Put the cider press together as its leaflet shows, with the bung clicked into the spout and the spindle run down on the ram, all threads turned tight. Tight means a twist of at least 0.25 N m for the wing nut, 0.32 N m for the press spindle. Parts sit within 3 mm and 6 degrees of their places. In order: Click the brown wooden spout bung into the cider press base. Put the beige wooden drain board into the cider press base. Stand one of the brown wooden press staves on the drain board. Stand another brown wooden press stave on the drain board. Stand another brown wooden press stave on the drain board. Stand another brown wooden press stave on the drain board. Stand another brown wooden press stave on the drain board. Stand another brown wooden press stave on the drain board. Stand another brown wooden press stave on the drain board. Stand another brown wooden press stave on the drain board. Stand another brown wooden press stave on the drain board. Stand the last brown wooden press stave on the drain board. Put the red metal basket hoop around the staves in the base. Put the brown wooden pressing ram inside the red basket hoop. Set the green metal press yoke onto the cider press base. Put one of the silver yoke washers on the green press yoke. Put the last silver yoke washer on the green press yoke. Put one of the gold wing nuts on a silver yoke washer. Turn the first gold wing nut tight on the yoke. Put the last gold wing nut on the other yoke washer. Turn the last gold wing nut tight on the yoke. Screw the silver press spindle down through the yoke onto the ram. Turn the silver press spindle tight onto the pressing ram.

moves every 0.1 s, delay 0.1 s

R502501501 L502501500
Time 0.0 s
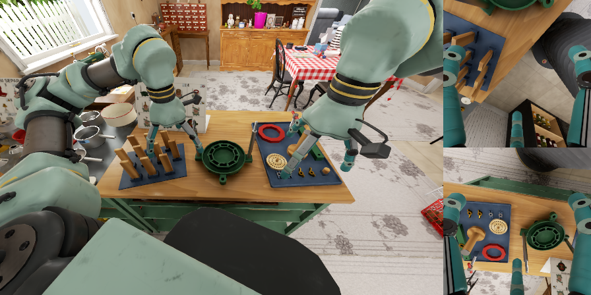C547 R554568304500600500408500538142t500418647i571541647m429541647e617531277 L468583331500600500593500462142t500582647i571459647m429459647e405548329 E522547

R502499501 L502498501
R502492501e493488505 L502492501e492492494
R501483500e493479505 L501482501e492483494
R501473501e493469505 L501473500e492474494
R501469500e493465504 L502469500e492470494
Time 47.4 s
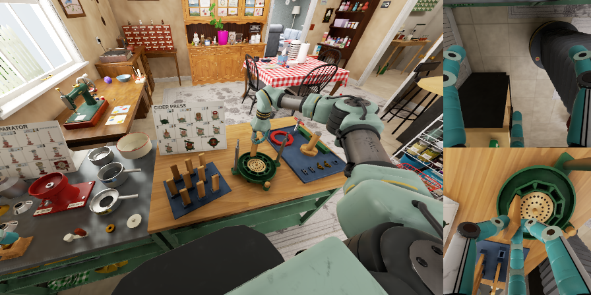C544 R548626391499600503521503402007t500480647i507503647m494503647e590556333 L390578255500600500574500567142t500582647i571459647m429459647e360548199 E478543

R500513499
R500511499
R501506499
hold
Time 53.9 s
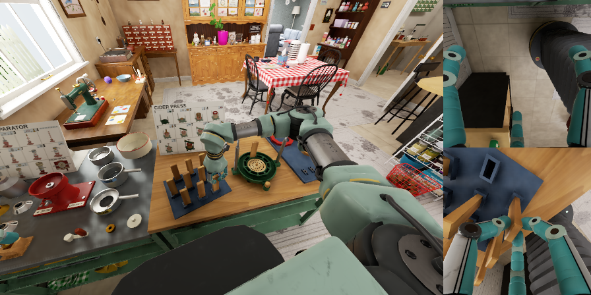C544 R497638343500600500548500412013t500481647i510506648m489507648e566565341 L390578255500600500574500567142t500582647i571459647m429459647e360548199 E478543

Rt500505498i490492494m509492496
Rt500508497i492492494m508492495
Rt500511496i493493495
hold
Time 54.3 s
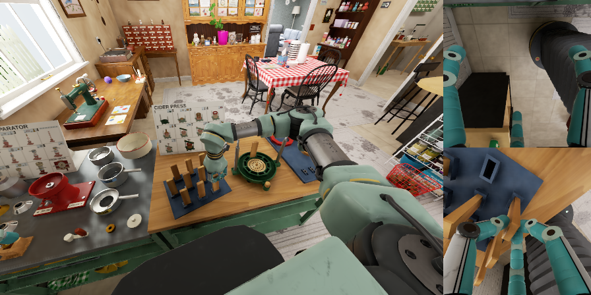C544 R497638343500600500548500412007t500480648i506503646m493503647e566565341 L390578255500600500574500567142t500582647i571459647m429459647e360548199 E478543

hold
R501495499
R501489499
R502479499500501501500
R503470500500502501500
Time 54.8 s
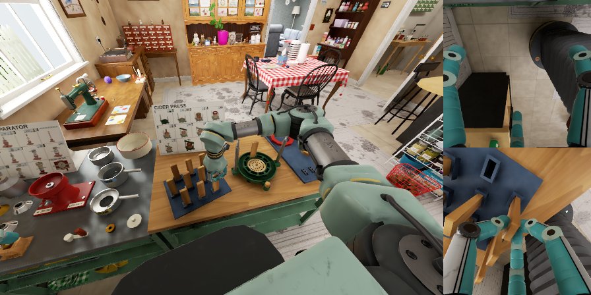C544 R497636343500600500548500412007t500480648i506503646m493503647e566564341 L390578255500600500574500567142t500582647i571459647m429459647e360548199 E478543

R507463502500508500500
R512460505500516500500
R520460510500529500500
R528462514500541500500
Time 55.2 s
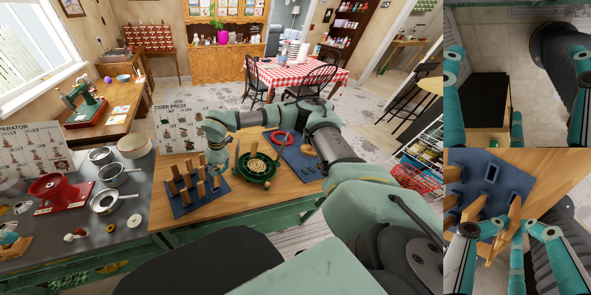C544 R499625344500600500538500407007t500480648i506503646m493503647e568558341 L390578255500600500574500567142t500582647i571459647m429459647e361548199 E478543

R534463518500550500500
R537464519500555500500
R538464520500557500500
R539465520500557500500
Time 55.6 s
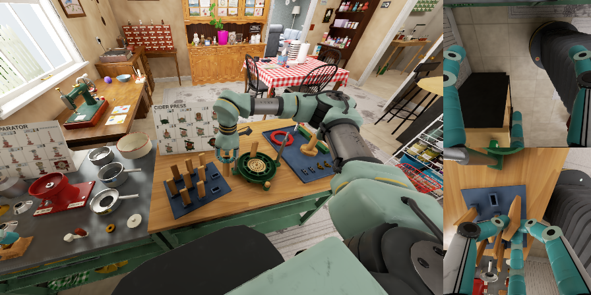C544 R510613350500600500482500402007t500480648i506503646m493503647e578553338 L390578255500600500574500567142t500582647i571459647m429459647e360548199 E478543

R539466521500557500500
R539467522500557500500
R538473525500558500500
R537480529500558500500
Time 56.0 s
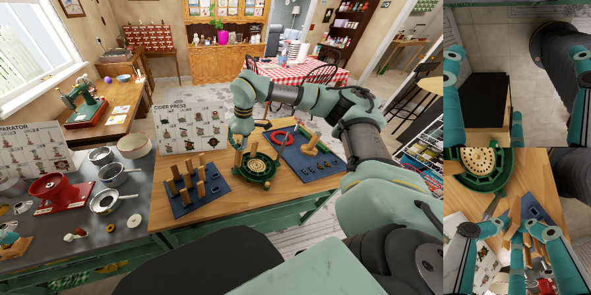C544 R522602357500600500426500433007t500480648i506503646m493503647e588550335 L390578255500600500574500567142t500582647i571459647m429459647e360548199 E478543

R536488535500558500500
R533493539500558500500
R527495544500557500500
R520495546500557500500
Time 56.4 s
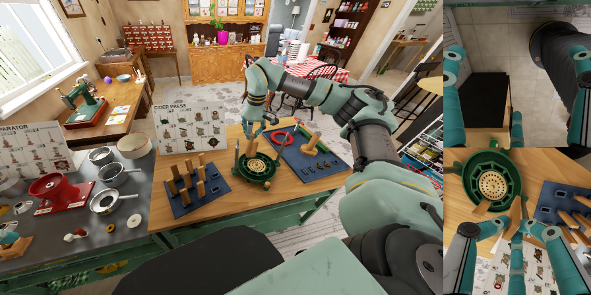C544 R533598369500600500400500494007t500480648i506503646m493503647e593550332 L390578255500600500574500567142t500582647i571459647m429459647e360548199 E478543

R511494546500554500500
R504494543501549500500
R501495534501538500500
R500496523501527500500
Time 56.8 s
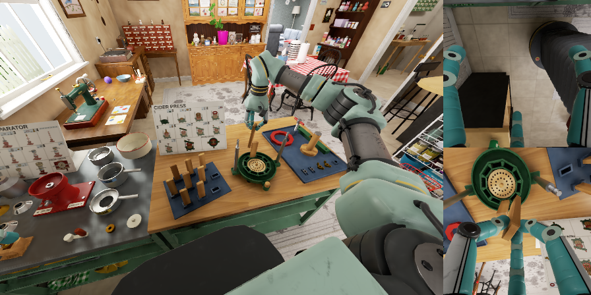C544 R537596384500600499414500552007t500480648i506503646m493503647e587550335 L390578255500600500574500567142t500582647i571459647m429459647e360548199 E478543

R500497512
hold
hold
hold
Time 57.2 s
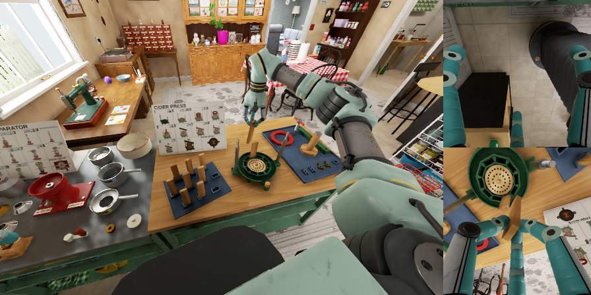C544 R537596389499600500425500566007t500480648i506503646m493503647e583550336 L390578255500600500574500567142t500582647i571459647m429459647e360548198 E478543

R501499499
hold
R501499499500501500500
R501499499500501499500
R502502500499501498500
R502507501498500497500
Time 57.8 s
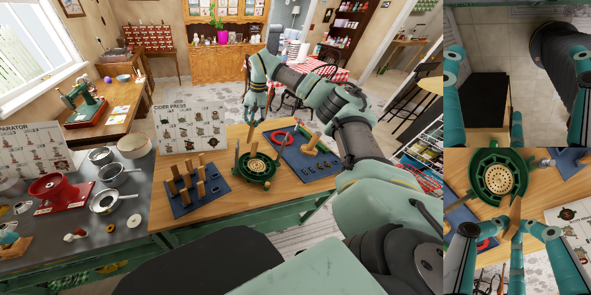C544 R537596389500600500425500567007t500480648i506503646m493503647e583550336 L390578255500600500574500567142t500582647i571459647m429459647e360548198 E478543

R502520502498500496500
R502535502498500496500
R501548501
R501555500
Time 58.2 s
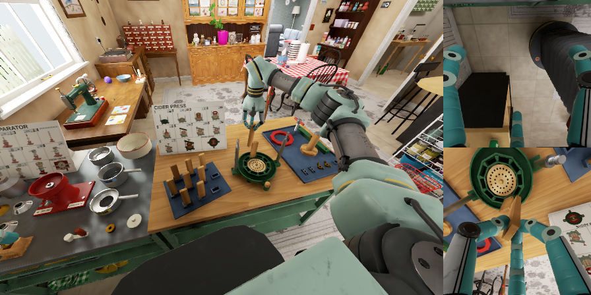C544 R538602390504600498425504566007t500480648i506503646m493503647e581552337 L390578255500600500574500567142t500582647i571459647m429459647e360548199 E478543

R501555499
R501551498
R501539498
R501528499
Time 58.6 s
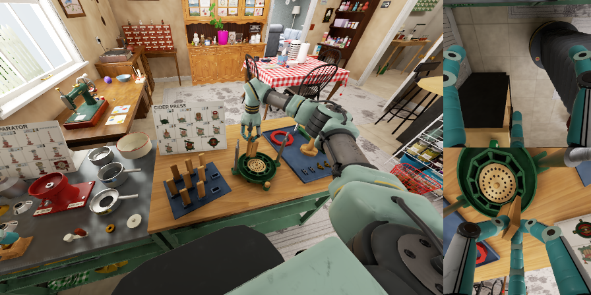C544 R538622390505600497426506567007t500480648i506503646m493503647e580562337 L390578255500600500574500567142t500582647i571459647m429459647e360548198 E478543

R501520499
R501517499
R500515499
R500513499
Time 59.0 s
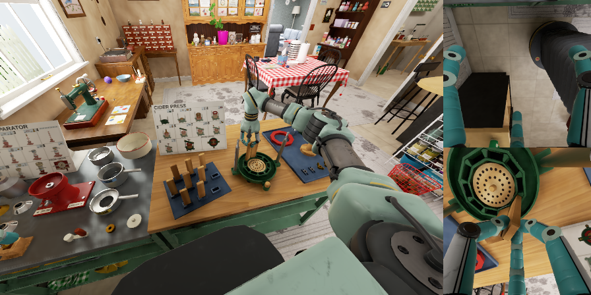C544 R538629390505600497426505567007t500480648i506503646m493503647e580568337 L390578255500600500574500567142t500582647i571459647m429459647e360548198 E478543

R500508499
hold
hold
Rt500502499i501501500m500501499
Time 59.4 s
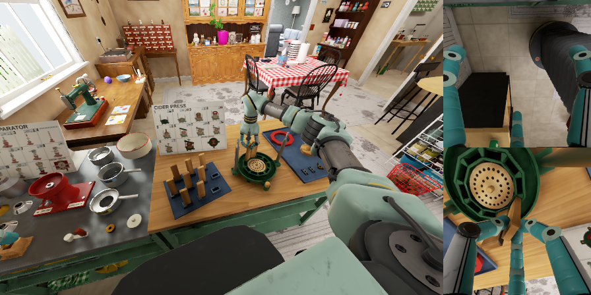C544 R538632390505600497426505567007t500480648i506503646m493503647e579570337 L390578255500600500574500567142t500582647i571459647m429459647e360548199 E478543

R501500499t500501500i501500500m500501500
R501496499t500499500
R501489499500499500500t500498500i501500500m499500500
R501475499500493501500t500497500i502501500m497500500
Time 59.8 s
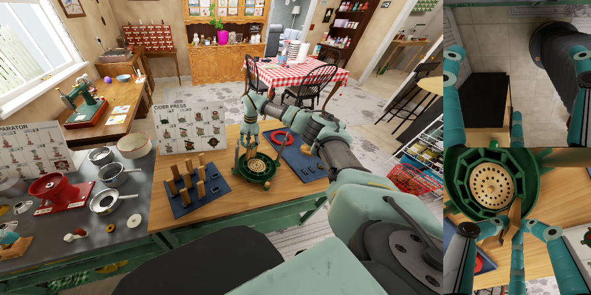C544 R538632390505600497426505567010t500478648i507504646m492505647e579570337 L390578255500600500574500567142t500582647i571459647m429459647e360548199 E478543

R501461498499484501500t500496500i503502500m496501500
R501447498499470502500t500490499i514508500m485508500
R500438498499458502500t500494499m487508499
R495437497499449502500t500500499i511506500
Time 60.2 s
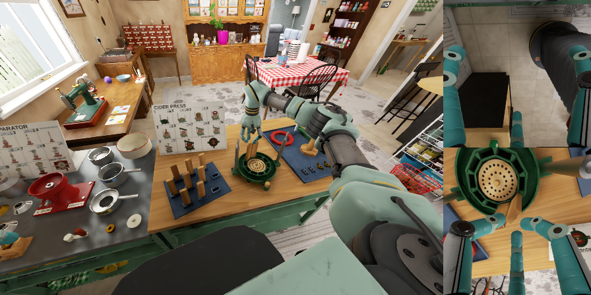C544 R538619390504600498413505549027t500471647i515509646m484509647e581563337 L390578255500600500574500567142t500582647i571459647m429459647e360548198 E478543

R486443495498443502500t500504500m496503500
R471457491498441501500
R457471488498440501500t500502500
R444486485499439502500
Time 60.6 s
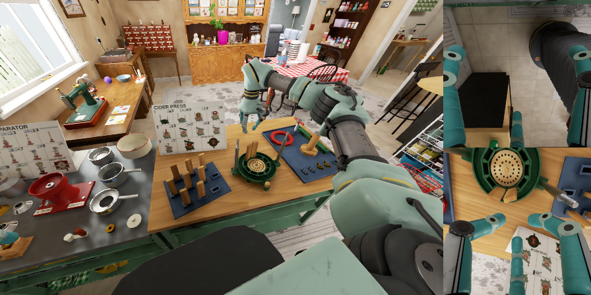C544 R534603389503600498400503496036t500473647i522513646m478513647e579550338 L390578255500600500574500567142t500582647i571459647m429459647e360548199 E478543

R437496483499439502500
R435507483499439502500
R437516483499440502500
R441528484500440502500
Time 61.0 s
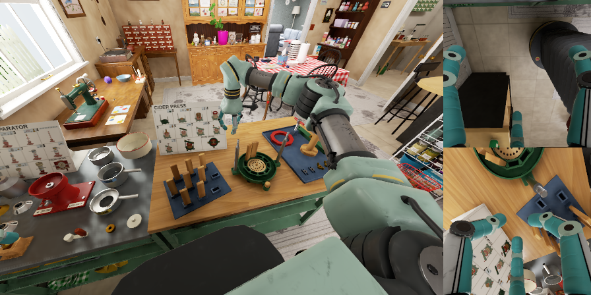C544 R512601384502600499432501427036t500474647i522513646m477513647e568546340 L390578255500600500574500567142t500582647i571459647m429459647e360548199 E478543

R445536485500440502500
R447542485500440502500
R449544486500441501500
R454543487500446502500
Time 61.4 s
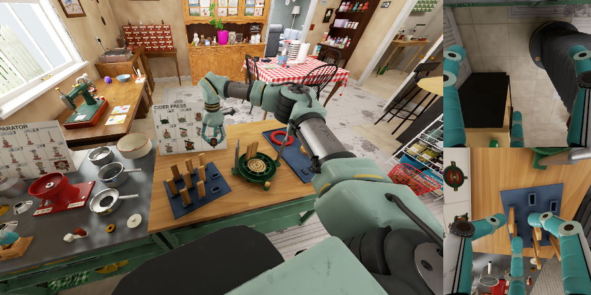C544 R493613379501600499494499400036t500474647i522513646m477513647e554550342 L390578255500600500574500567142t500582647i571459647m429459647e361548199 E478543

R461539489501454501500
R473531491501468501500
R484521494501480501500
R494511497500490501500
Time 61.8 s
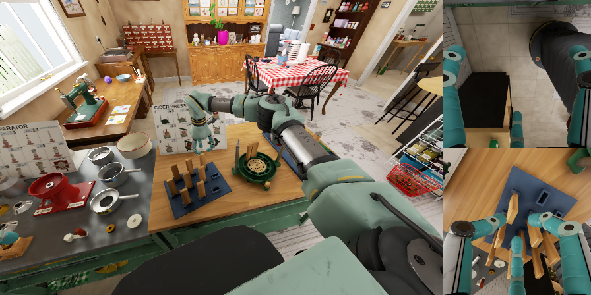C544 R480626376501600500543500410036t500474647i522513646m477513647e542557342 L390578255500600500574500567142t500582647i571459647m429459647e361548198 E478543

hold
hold
hold
hold
R502504499
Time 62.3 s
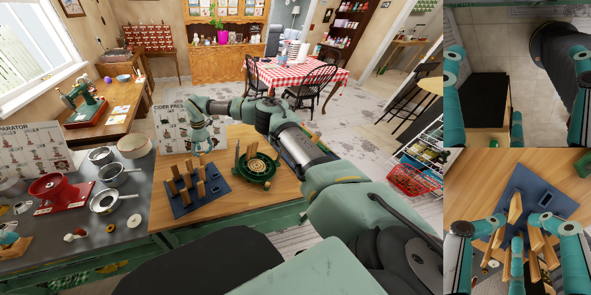C544 R478628376500600500548500412036t500474647i522513646m477513647e540559341 L390578255500600500574500567142t500582647i571459647m429459647e361548199 E478543

R502510499
R503518499
R503523499
R503521499
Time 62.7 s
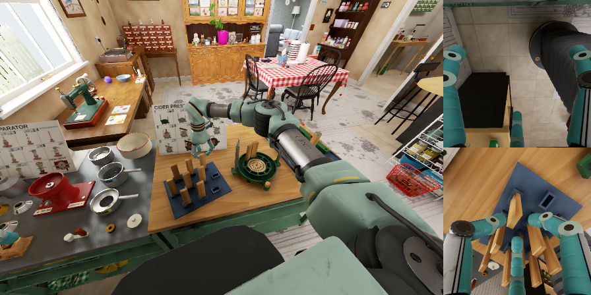C544 R479632376500600500548500412036t500474647i522513646m477513647e540561341 L390578255500600500574500567142t500582647i571459647m429459647e361548199 E478543

R502517499
hold
R501504499
hold
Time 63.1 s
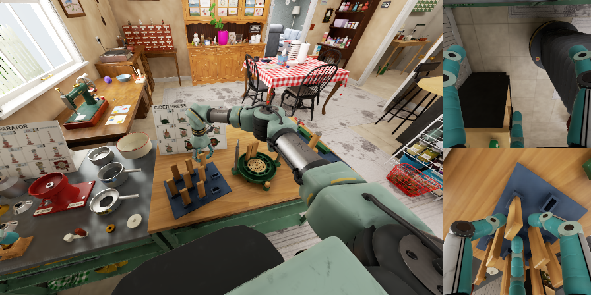C544 R479638376500600500548500412036t500474647i522513646m477513647e539565341 L390578255500600500574500567142t500582647i571459647m429459647e361548199 E478543

hold
hold
Rt500509500i494497501m506496501
Rm506497501
Ri494497501m506497501
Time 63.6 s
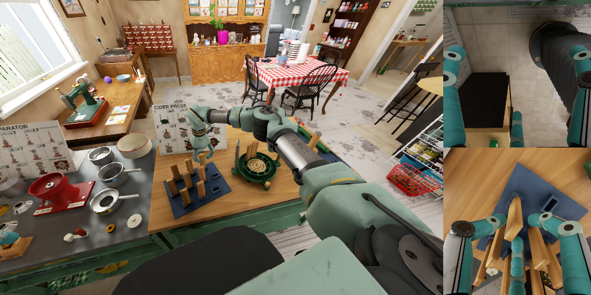C544 R479638376500600500548500412033t500476647i522513647m478512647e539565341 L390578255500600500574500567142t500582647i571459647m429459647e361548199 E478543

Ri494496501m506497501
Ri494496501m506496500
Ri493496500m508495499
Rt500501499i492495498m509494497
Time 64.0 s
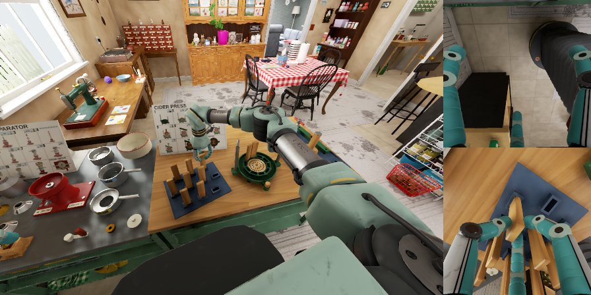C544 R479638376500600500548500412018t500482647i514509649m486509649e539565341 L390578255500600500574500567142t500582647i571459647m429459647e361548199 E478543

Ri491493496m509494496
Rt500503497m509493495
Rt500505497m509492495
Rt500508496
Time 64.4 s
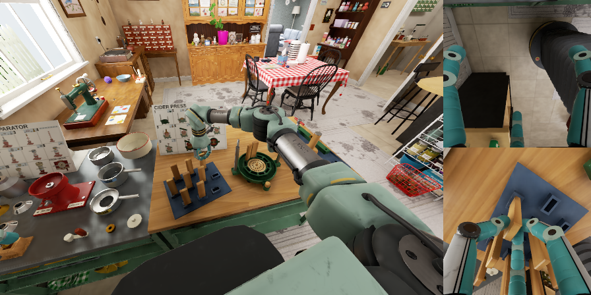C544 R479638376500600500548500412009t500480647i507505647m493505647e539565341 L390578255500600500574500567142t500582647i571459647m429459647e361548199 E478543

Rt500511496m506493496
hold
hold
R502494499
